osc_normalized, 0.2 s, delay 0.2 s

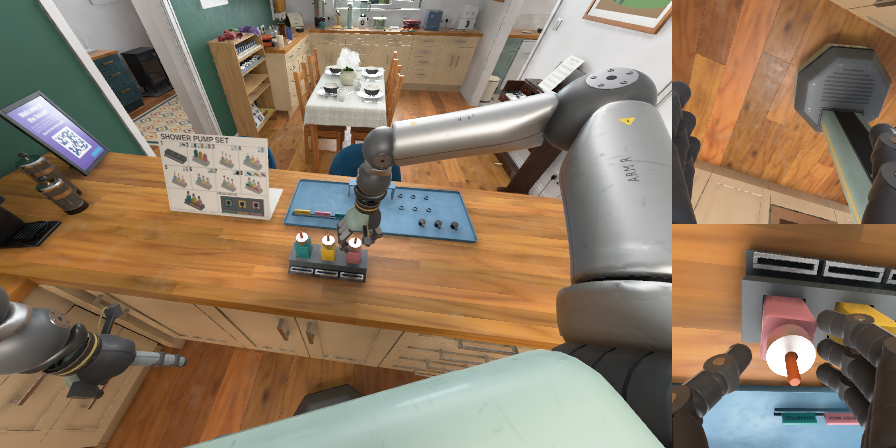R 507 -163 1060, 2 8 -100, 15 99 9, 49, tips 0 -34 145, 23 32 147, 0 33 146, -23 32 147. L 299 361 1039, 0 0 -100, 0 -100 0, 126, tips 0 76 145, 23 -74 147, 0 -74 147, -23 -74 147. Base. Camera 131 -16 1589, 65 -14 -75, -22 -98 0

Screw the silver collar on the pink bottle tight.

[0.003, 0.004, 0.000, -0.005, -0.003, 0.690, 0.22, 0.000, 0.000, 0.000, 0.000, 0.000, 0.000, 0.000, 0.000, 0.000, 0.000, 0.000, 0.000, 0.000, 0.000, 0.000, 0.000, 0.000, 0.000, -1.00, 0.000, 0.000, 0.000, 0.000, 0.000, 0.000, 0.000, 0.000, 0.000, 0.000, 0.000, 0.000, 0.000, 0.000, 0.000]
